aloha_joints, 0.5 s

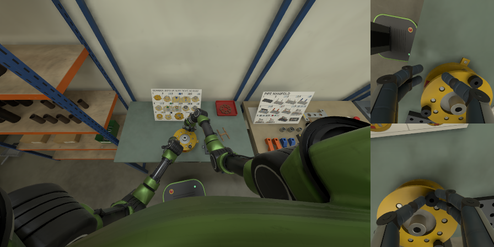R joints -2 14 67 39 -74 95, 551 -136 907, -1 -2 -100, -20 -98 2, 16, tips 0 -20 143, 12 13 146, -12 14 145. L joints -41 -7 93 -32 -60 -125, 405 9 919, 0 0 -100, 100 8 0, 34, tips 0 26 145, 12 -25 147, -12 -26 146. Torso joints 839. Base. Head -11 60. Camera 99 -12 1827, 49 -9 -87, -19 -98 0
[-0.713, -0.114, 1.616, -0.562, -1.040, -2.179, 0.27, 0.000, 0.026, 0.145, 0.012, -0.025, 0.147, -0.012, -0.026, 0.146, -0.043, 0.239, 1.168, 0.686, -1.291, 1.664, 0.13, 0.000, -0.020, 0.143, 0.012, 0.013, 0.146, -0.012, 0.014, 0.145, 0.839, 0.000, 0.000, 0.000, -0.186, 1.050]

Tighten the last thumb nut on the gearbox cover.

[-0.714, -0.114, 1.615, -0.563, -1.041, -2.178, 0.27, 0.000, 0.026, 0.145, 0.012, -0.025, 0.147, -0.012, -0.025, 0.146, -0.141, 0.093, 1.357, 0.230, -0.782, 2.785, 0.03, 0.000, -0.019, 0.143, 0.012, 0.013, 0.147, -0.012, 0.013, 0.145, 0.839, 0.000, 0.000, 0.000, -0.186, 1.050]
